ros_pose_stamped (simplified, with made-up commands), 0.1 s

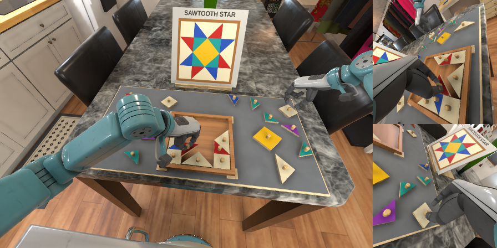R 626 -328 974, 1 1 -100, 64 77 1, 10, tips 15 30 124, 15 65 125, 6 43 74. L 388 40 983, 2 -2 -100, -71 70 -3, 0, tips 15 -36 124, 17 -58 125, 7 -45 63. Base. Camera 124 10 1417, 62 8 -78, 13 -99 0
right_pose: {position: {x: 0.6257, y: -0.3276, z: 0.9736}, orientation: {x: 0.341, y: 0.940, z: 0.005, w: 0.001}}
right_gripper: {position: 0.0095}
right_thumb: {thumb_x: 0.0148, thumb_y: 0.0296, thumb_z: 0.1239}
right_index: {index_x: 0.0154, index_y: 0.0650, index_z: 0.1254}
right_middle: {middle_x: 0.0059, middle_y: 0.0433, middle_z: 0.0739}
left_pose: {position: {x: 0.3876, y: 0.0404, z: 0.9832}, orientation: {x: -0.385, y: 0.923, z: -0.015, w: 0.006}}
left_gripper: {position: 0.0005}
left_thumb: {thumb_x: 0.0154, thumb_y: -0.0358, thumb_z: 0.1238}
left_index: {index_x: 0.0166, index_y: -0.0575, index_z: 0.1249}
left_middle: {middle_x: 0.0065, middle_y: -0.0450, middle_z: 0.0631}
base: {forward: 0.0000, left: 0.0000, turn_left: 0.000}

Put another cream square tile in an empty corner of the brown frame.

right_pose: {position: {x: 0.6288, y: -0.3313, z: 0.9689}, orientation: {x: 0.343, y: 0.939, z: 0.002, w: 0.004}}
right_gripper: {position: 0.0096}
right_thumb: {thumb_x: 0.0150, thumb_y: 0.0294, thumb_z: 0.1240}
right_index: {index_x: 0.0153, index_y: 0.0648, index_z: 0.1253}
right_middle: {middle_x: 0.0057, middle_y: 0.0435, middle_z: 0.0740}
left_pose: {position: {x: 0.3834, y: 0.0381, z: 0.9827}, orientation: {x: -0.388, y: 0.922, z: -0.014, w: 0.006}}
left_gripper: {position: 0.0000}
left_thumb: {thumb_x: 0.0164, thumb_y: -0.0471, thumb_z: 0.1200}
left_index: {index_x: 0.0180, index_y: -0.0470, index_z: 0.1210}
left_middle: {middle_x: 0.0065, middle_y: -0.0446, middle_z: 0.0633}
base: {forward: -0.0002, left: 0.0001, turn_left: 0.000}
